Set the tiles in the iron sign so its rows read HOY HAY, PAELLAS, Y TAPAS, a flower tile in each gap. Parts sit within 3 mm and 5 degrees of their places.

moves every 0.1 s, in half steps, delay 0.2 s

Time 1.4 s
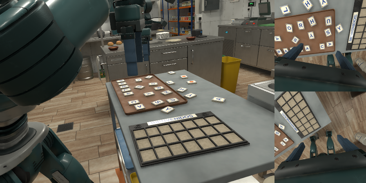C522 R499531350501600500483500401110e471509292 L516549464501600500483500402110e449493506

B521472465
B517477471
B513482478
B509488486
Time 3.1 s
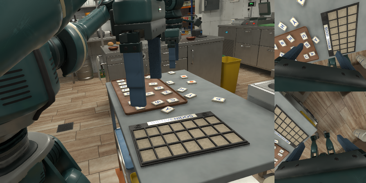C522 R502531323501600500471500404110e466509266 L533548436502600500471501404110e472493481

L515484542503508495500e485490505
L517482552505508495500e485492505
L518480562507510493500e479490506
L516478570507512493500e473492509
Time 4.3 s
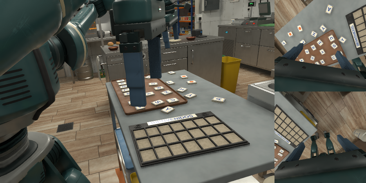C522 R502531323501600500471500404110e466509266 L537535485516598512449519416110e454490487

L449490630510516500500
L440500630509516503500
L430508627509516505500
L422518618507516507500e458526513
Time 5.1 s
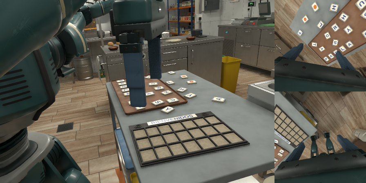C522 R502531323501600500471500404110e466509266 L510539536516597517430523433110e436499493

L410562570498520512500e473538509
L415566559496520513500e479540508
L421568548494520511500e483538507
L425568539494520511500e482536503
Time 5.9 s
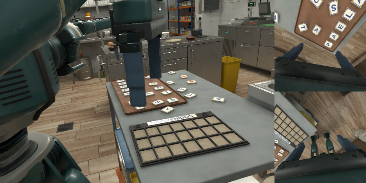C522 R502531323501600500471500404110e466509266 L478566558506600507411508456110e426515496

L461550507493516505500e496526501
L468542503495512505500e498518502
L474534502495510505500e498518498
L480526499496508503500e498514502
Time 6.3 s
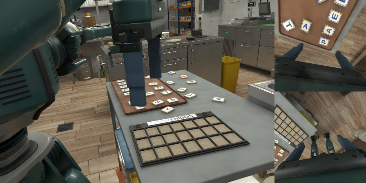C522 R502531323501600500471500404110e466510266 L468578559501600502406502467110e425521496

L486518500496506503500e500508500
L492510499e502506498
hold
hold
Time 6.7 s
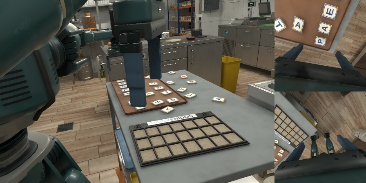C522 R502531323501600500471500404110e466509266 L466581559500600500404500471110e425523496

L498504500500500500460
L498524500500502500460
L498546500500502500460
L500564500502502500464
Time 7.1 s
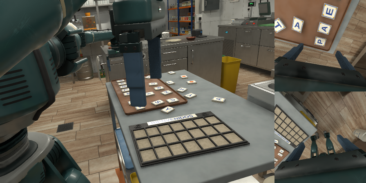C522 R502531323501600500471500404110e466509266 L466583559500600500404500471100e425524496

L500566500
L500550500500502500500
L500528500
L500510500
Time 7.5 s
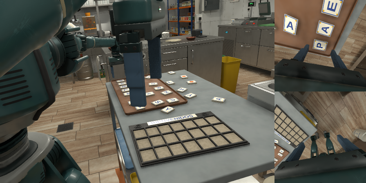C522 R502531324501600500471500404110e466509266 L466596559500600500404500472064e426529496

hold
hold
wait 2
L500508500
L500516502500498500500
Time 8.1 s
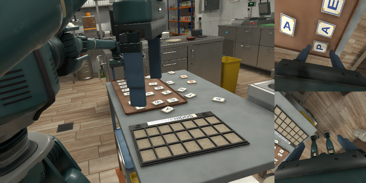C522 R502531323501600500471500404110e466509266 L466597559500600500404500473064e427530496

L500518502
L502516500
L500514500
L500510500
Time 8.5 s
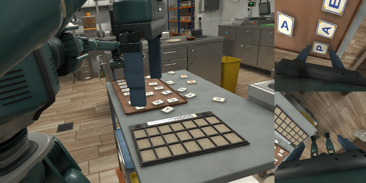C522 R502531323501600500471500404110e466509266 L466601559500600500404500472064e428531496

hold
L500502500
hold
L500500500
L500500500500500500460
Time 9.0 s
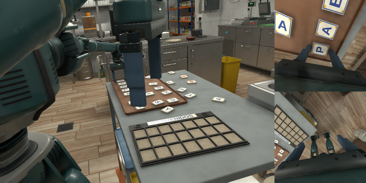C522 R502531323501600500471500404110e466509266 L466602559500600500404500472064e428532496

L500500500500500500460
L500500500500500500460
L500500500500500500460
L500498500500500500490
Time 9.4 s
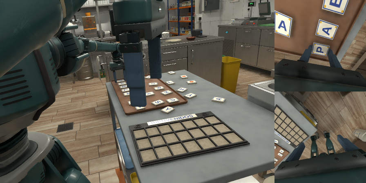C522 R502531323501600500471500404110e466509266 L466602559500600500404500472051e428532496

L500488500500500500490
L500478498500500500490
L504470489500498500500
L511468478500494500500
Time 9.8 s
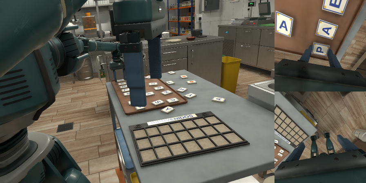C522 R502531324501600499471500404110e466509266 L466600559500600500404500472051e427531496

L519472458500490500500
L527480441500486500500
L536488421500482500500
L543494404498478498500
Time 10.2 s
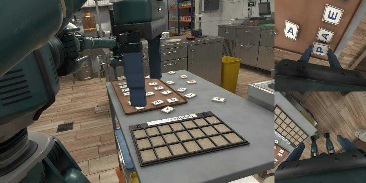C522 R502531323501600499471500404110e466509266 L469594551500600501406500465051e420527495

L548500389498474498500
L551502382498472498500
L553502380498472500500e496500499
L555500377498472500500e504502501
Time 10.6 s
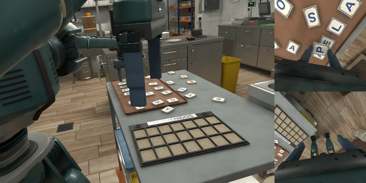C522 R502531323501600499471500404110e466509266 L479593529500600501414501449051e413525493

L556502375498472500500e517500505
L555502377498472500500e526500508
L553502380498472500500e538502510
L553502380498472500500e551504512
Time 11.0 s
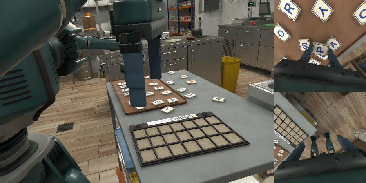C522 R502531323501600499471500404110e466509266 L490593503500600501426500433051e416525494

L553502380498474498500e560504510
L553500380500474500500e573504510
L555498379500472500500
L553502378500470500500
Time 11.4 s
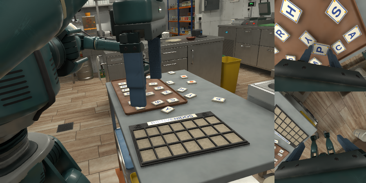C522 R502531324501600500471500404110e466509266 L502593475500600501442501418051e429526496

L553502380498472498500
L553502380498472498500
L551500380500472500500
L553500378500472500500
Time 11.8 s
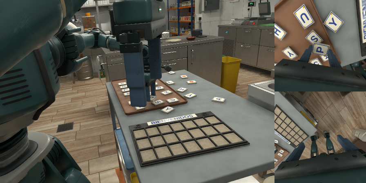C522 R502531323501600499471500404110e466509266 L511593453500600500458500409051e451524495

L553500382498472500500
L553502382498470500500
L553500380500470500500e616492428
L553500380500472498500e608492417
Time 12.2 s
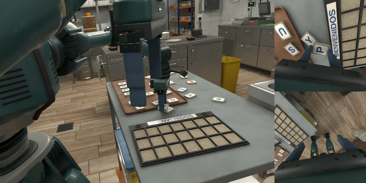C522 R502531324501600499471500404110e466509266 L524593424499600500480500402051e477523485

L555500381500474498500e596494407
L553502382500474498500e585498405
L549502391500474498500
L542502402500476498500
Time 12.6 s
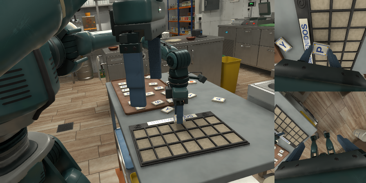C522 R502531323501600499471500404110e466509266 L533594402500600501497501400051e498522465

L537506417500480500500
L531510432500484500500
L522510452498490498500
L515508467498492498500
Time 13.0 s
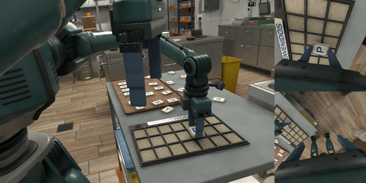C522 R502531323501600499471500404110e466509266 L542595382499600501513501401051e508524448

L509506482
L504506489500498500500
hold
hold
